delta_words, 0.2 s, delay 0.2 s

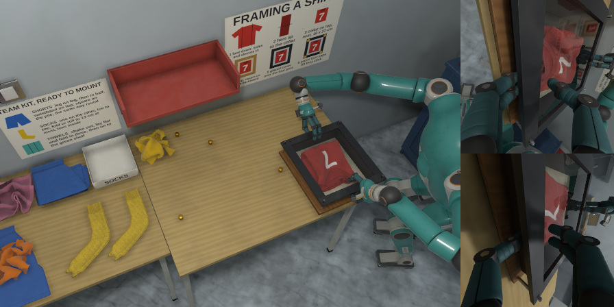R 376 1417 1125, 31 63 -71, 29 -77 -56, 35, tips 0 -27 145, 12 26 147, -12 26 147. L 498 1410 868, -28 73 62, -29 -68 67, 32, tips 0 25 146, 12 -24 147, -12 -24 147. Base. Camera 1491, 1 81 59, 100 -1 0

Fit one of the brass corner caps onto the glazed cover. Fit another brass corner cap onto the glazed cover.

R left 8 up 3 away 17 open 12t500493500i500506500m500506500 L right 8 up 2 near 18 open 12t500507500i500493500m500494500 B500500500
